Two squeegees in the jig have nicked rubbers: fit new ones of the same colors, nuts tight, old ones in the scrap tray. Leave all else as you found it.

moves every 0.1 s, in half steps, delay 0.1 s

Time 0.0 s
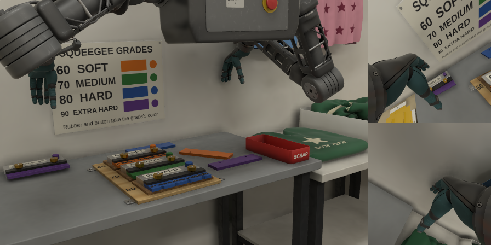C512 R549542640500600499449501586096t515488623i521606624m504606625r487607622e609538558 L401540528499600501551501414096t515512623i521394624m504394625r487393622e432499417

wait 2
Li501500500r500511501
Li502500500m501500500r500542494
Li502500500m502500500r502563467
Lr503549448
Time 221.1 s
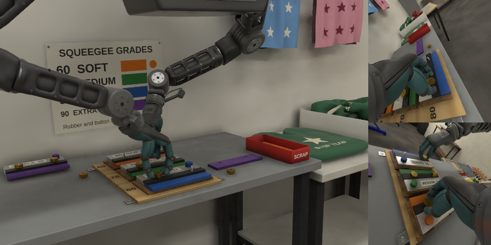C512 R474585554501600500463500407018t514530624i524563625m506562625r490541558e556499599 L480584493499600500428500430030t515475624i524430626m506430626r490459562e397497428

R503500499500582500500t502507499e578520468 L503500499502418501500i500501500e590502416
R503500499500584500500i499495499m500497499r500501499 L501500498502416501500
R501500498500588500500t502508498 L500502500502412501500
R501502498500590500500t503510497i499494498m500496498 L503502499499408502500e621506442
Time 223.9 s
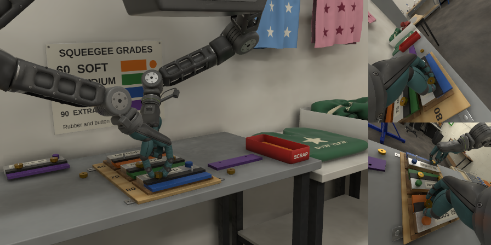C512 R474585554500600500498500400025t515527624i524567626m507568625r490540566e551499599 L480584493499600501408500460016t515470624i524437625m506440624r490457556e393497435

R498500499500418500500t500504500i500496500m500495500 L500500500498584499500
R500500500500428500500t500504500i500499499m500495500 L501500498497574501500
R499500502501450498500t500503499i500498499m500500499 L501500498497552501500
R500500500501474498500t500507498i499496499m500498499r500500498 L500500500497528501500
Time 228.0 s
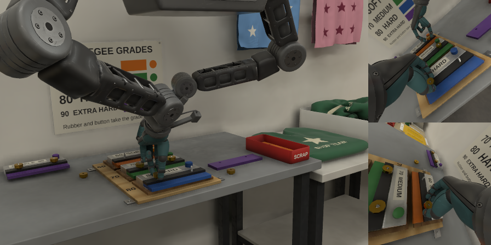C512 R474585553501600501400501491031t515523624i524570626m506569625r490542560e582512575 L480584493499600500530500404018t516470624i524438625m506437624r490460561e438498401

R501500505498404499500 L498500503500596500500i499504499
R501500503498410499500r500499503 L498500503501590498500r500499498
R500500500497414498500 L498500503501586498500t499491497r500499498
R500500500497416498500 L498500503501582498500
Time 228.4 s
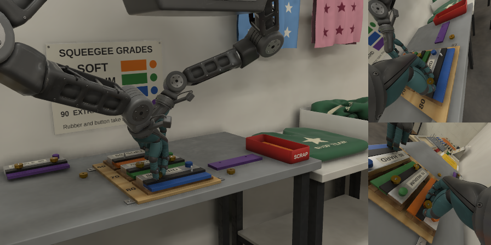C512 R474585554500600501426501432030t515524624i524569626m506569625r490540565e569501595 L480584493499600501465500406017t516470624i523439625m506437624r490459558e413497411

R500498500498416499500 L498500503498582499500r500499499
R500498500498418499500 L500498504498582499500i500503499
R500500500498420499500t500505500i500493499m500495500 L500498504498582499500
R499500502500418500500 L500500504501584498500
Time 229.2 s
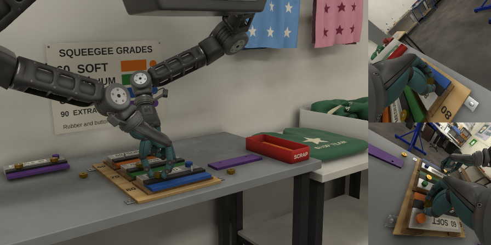C512 R474584554500600500532499405021t515528625i524564626m506564625r490540566e540499598 L480584493499600501400499493017t516470624i524438625m507437624r490457556e387497451

R500500500501500498500 L502500504500502500500t500499500i500501500m500501500
R501500498501544498500i499495499r500500497 L502500504500458500500t500502500i500499500m500499500
R503500499500574500500i499494499m500498500r500500497e567504512 L502500501501428498500t500504500i500496500m500496500
R500500500500586500500t502508499r500500497 L500500500501414498500
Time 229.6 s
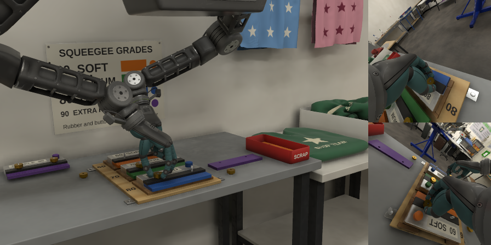C512 R474584554501600500538500408017t514530623i523564625m506562624r490540563e538499597 L480584493499600501400499500019t516471624i524437625m507436625r490457556e387498454

R501500498500588500500t502505499i500496499m500499500r500500497 L501498498500412500500t500502500
R501500498500584500500t503506499r500500497 L501498498500416500500i500497500r500501502
R503500499499580502500t503505499 L501500498502420501500t499501500m500499500r500501505
R501502498500580500500t503508498m500499499r500501498 L499500497502420501500m500498501r500503506
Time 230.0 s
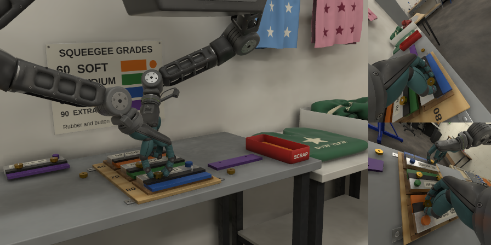C512 R474584554501600500481500402017t514530624i524563625m506562624r490540559e553500598 L480584493499600500416500445026t516474624i524433625m507433624r490458556e394498432

R501502498500580500500t503509498i499496499m500498499 L501500498502418501500r500502506
R501502498500582500500 L502500501502418501500t500501501r500501505e591502419
R502500497499584502500t504510498i499494499m500497500r499501499 L501500498502416501500i499499500
R500500496502588501500 L500500500502412501500
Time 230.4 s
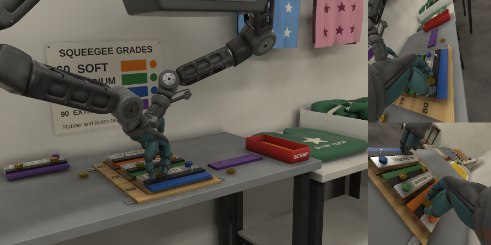C512 R474585554501600500432501427017t514530624i524563625m506561624r490541557e567501596 L480584493499600500458500409029t515475624i524432625m507431625r490460564e409497414

R500502496502590501500m500497499r500501499 L501500498500408500500e621506442
R500502496500594500500r500501499 L501500498499404502500
R500502496500598500500t504511497 L500500500501400503500r500500501
R500502496502606501500 L501500498501392503500t500494500i500504500m500505500e648508486
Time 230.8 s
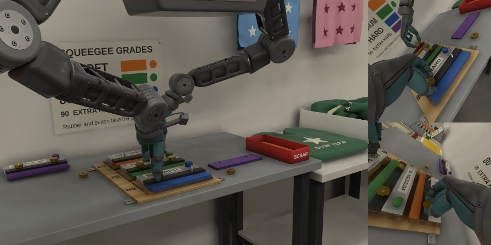C512 R474585554501600499402501480017t514530624i524562625m506561624r490543556e580509582 L479584493500600500518500402030t515476625i523431625m507431625r490460565e432498403

R500502496503616499500 L501500498501384503500
R499502497503612499500 L500498500499390502500t500494500m500505500
R501502498503592499500 L500498500500410500500t500499499i500504500m500505500
R499500497503562499500 L499500502499438502500
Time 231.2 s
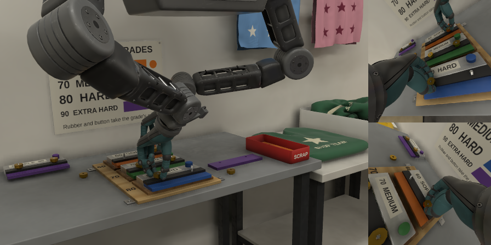C512 R474585554501600499415501552017t514530624i524562625m506561624r490543555e584521552 L479584492499600500580501441021t515471625i523434625m507436625r490460566e461499402

L499500502499470502500i500504501
R499502497501510498500 Lt501493499i500499500m500501499r500500499
Re497502505 L500500500500500500500t501489498i500501499m499503498r500500497
Rt505509498
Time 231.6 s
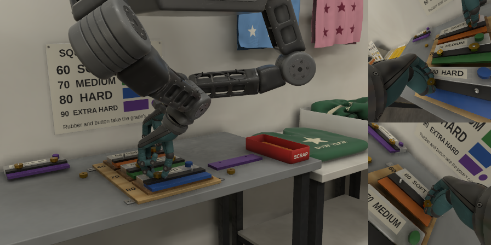C512 R474584554500600499432501573017t514530624i524563626m506561624r490543555e582523540 L479584492499600500594501465019t514472624i523437626m507439625r490460566e472499405

Rt505510498m499496499 Lt501490498i500503499m500504499r500500497
R498500499500496500500t504508498i499495498m500497499 L499500502500502500500t502489498i499504499r500500497
R498502499500478500500t501503499i500498499m500499499 L499500502500522500500t502488497m500505498r500500497
R498502499500454500500t499499500i500501500m500501500 L499500502500546500500r500500497
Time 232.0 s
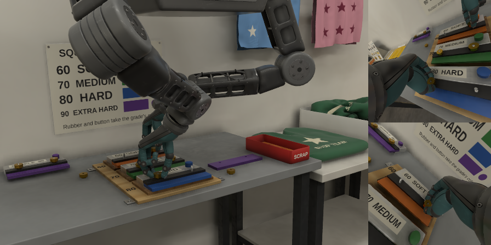C512 R474584554500600500432501573017t515530624i524563625m506561624r490543555e582523542 L479584492499600500594501465017t514470624i524437625m506439625r490460562e472500405

R497502498500420500500t499497500i500503500m500504500 L499500502500578500500r500499497
R497500498500394500500t499495500i500504500m500506500 L499500502500604500500r500499497e358498480
R499498502500386500500t500495500i500505500m501506500r500498504 L499500502501614498500
R501498503500390500500t500497500m500505501r500497506 L499500502501612498500
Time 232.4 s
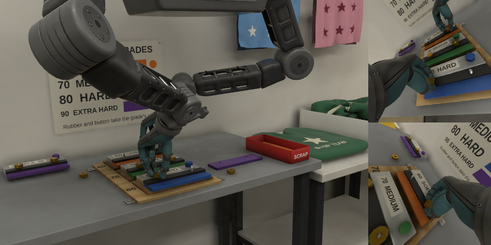C512 R474585553501600500409501542022t515528624i524565625m506564624r490543555e585518560 L479584492499600500574501433017t515469624i523436625m506439625r490459559e454499401

R501500503497396501500m500502501r500497507 L501500503501604498500t500489497r500499499
R500500504497400501500r500499506 L502500501500600500500e365494542
R500498504498404499500 L502500501498596499500
R500498504498410499500r500501502 L502500501498590499500t499489497r500499499
